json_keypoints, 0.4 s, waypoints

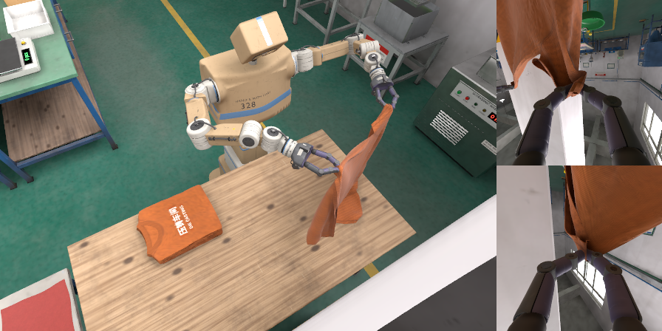R 674 -47 1379, 84 54 -5, -54 84 0, 0, tips 0 2 143, 0 11 150. L 497 393 1306, 94 -30 -17, 31 95 1, 0, tips 0 4 147, 0 -11 147. Base. Camera 996 -543 2178, -49 26 -83, 46 89 1
{"right": {"points": [573.1, -112.3, 1384.8, 679.2, -55.7, 1379.3, 668.4, -38.9, 1379.2], "thumb": [0.0, 2.0, 142.6], "index": [0.0, 10.6, 149.6]}, "left": {"points": [384.3, 428.9, 1326.4, 500.1, 402.5, 1306.4, 494.0, 383.5, 1306.2], "thumb": [0.0, 4.0, 147.2], "index": [0.0, -11.1, 147.4]}, "base": [0.0, 0.0, 0.000]}

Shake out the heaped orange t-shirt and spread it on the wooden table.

{"right": {"points": [548.5, -133.1, 1363.1, 648.8, -67.9, 1349.6, 636.6, -52.1, 1349.5], "thumb": [0.0, 28.7, 123.0], "index": [0.0, -41.0, 106.2]}, "left": {"points": [365.2, 435.6, 1306.2, 472.4, 388.8, 1277.8, 462.8, 371.2, 1277.6], "thumb": [0.0, -31.6, 120.5], "index": [0.0, 36.5, 109.0]}, "base": [0.3, 0.2, 0.000]}
